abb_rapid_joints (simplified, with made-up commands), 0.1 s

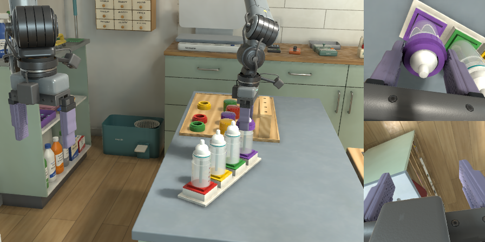R joints 1 1 30 114 0 -116 40, 369 -436 281, 0 0 -100, -94 -35 0, 94. L joints 60 41 -98 88 -60 -22 -25, 422 237 134, 0 0 -100, 36 -93 0, 57. Torso joints 718. Base. Camera 1056 -884 605, -58 74 -35, 78 63 2
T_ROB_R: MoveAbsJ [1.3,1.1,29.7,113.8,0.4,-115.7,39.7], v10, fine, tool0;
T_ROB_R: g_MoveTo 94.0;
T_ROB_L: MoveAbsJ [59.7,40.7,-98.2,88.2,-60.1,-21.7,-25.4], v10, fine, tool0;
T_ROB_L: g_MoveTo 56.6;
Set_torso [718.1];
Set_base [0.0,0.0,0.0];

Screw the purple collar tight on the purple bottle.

T_ROB_L: MoveAbsJ [62.5,40.3,-102.6,88.5,-58.1,-19.9,-48.3], v200, fine, tool0;
T_ROB_L: g_MoveTo 49.7;
Set_base [0.0,0.2,0.0];
